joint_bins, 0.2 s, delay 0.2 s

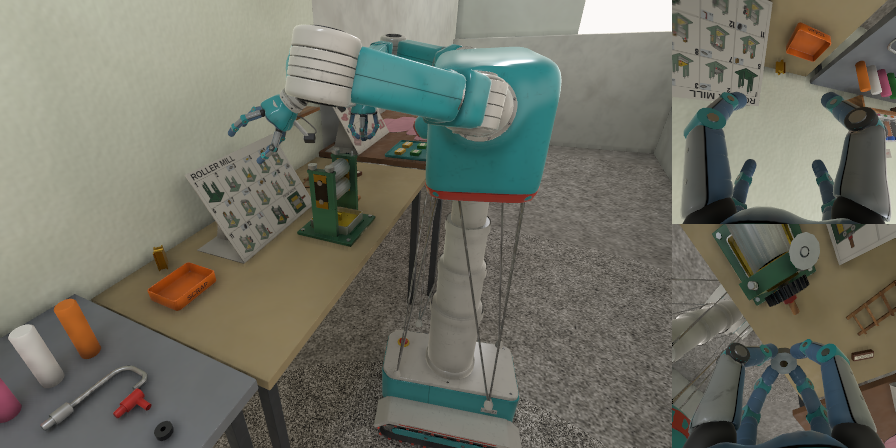R joints 86 60 -74 129 -84 85 -8, 344 -179 273, 1 0 -100, 7 -100 0, 22, tips 0 -18 122, 18 0 122, 0 17 122, -17 0 122. L joints 97 68 -84 126 -127 80 -130, 523 240 382, 76 13 -63, -56 62 -55, 103, tips 0 59 123, 59 0 123, 0 -58 124, -59 0 123. Torso joints 487. Base. Camera 98 995 619, 26 -83 -49, -96 -26 -6

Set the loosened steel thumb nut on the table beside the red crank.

118 135 123 134 117 123 152 14 128 128 128 128 128 128 128 128 128 128 128 128 128 128 128 128 128 128 128 209 128 128 128 128 128 128 128 128 128 128 128 128 128 128 128 128
